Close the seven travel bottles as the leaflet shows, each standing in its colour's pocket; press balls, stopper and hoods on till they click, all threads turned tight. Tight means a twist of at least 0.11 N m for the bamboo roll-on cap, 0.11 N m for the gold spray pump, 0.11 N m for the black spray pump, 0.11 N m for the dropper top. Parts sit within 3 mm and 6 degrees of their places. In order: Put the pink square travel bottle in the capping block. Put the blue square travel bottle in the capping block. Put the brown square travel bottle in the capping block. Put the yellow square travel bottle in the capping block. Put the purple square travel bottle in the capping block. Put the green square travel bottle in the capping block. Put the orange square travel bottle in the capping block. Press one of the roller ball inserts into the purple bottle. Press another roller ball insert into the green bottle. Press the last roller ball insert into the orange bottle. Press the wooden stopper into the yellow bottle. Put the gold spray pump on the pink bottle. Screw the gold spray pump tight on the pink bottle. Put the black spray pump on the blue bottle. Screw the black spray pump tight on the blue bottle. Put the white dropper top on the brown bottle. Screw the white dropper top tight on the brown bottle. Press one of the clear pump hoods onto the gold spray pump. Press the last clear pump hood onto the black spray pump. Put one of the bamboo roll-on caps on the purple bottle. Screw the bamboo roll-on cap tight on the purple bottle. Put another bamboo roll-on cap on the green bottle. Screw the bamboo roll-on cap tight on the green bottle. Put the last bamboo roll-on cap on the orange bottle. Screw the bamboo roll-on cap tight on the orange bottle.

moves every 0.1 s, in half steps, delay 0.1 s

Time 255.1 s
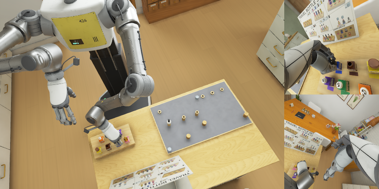C559 R402678338500600500506500400104t509490633i525612635m507613635r489613631e313630362 L418792337500600500423500564017t515468635i526435635m507435635r489453560e468690369

Lt500482494
Lt499482495
Lt500482495
L501500501500502500500t499482495
L501500501500526500500t499482495
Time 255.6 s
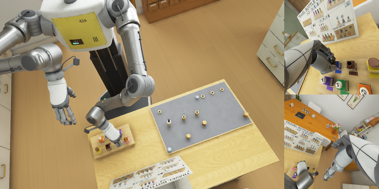C559 R402678338500600500506500400104t509490633i525612635m507613635r489613631e313631362 L418793337500600500423500564016t516467635i526435635m507434635r489453560e468691369

L500500503500558500500t500482495
L500500503500588500500t499482495e559486510
L501500501499606501500t499482495
L503500503500614503500t499482494e570462511
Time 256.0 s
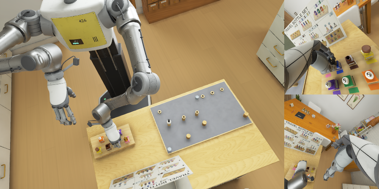C559 R402678338500600500506500400104t509490633i525612635m507613635r489613631e313631362 L418793337501600500459500591017t516468635i526435635m507435635r489453560e475689370

L500500503500618503500t499482494
L500500503501620501500t499482495e570478522
L500498503501620501500t499482495
L501498504501618501500t499482495
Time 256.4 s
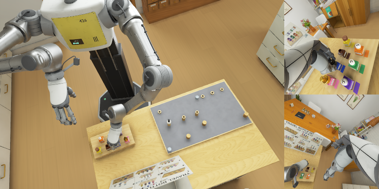C559 R402678338500600500506500400104t509490633i525612635m507613635r489613631e313631362 L418793337501600500540500592017t516468635i526435635m507435635r489453560e488682373

L501498504500618503500t499481494
L503500503501618501500t499481494
L504500504503618500500t499481494
L503500503503618500500t499482495e465556500
